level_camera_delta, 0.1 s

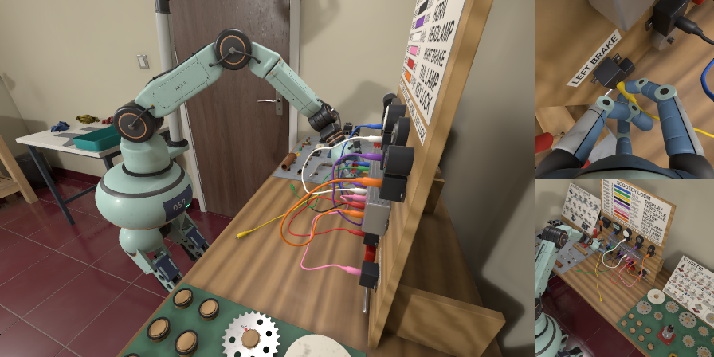R 290 396 673, 45 72 -53, -83 55 4, 18, tips 0 28 101, 11 2 143, -12 3 144. Base. Camera 1305, -2 48 88, 100 4 0

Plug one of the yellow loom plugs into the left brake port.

R503500498503500499485t500500500i483496491m517495490 B500500500
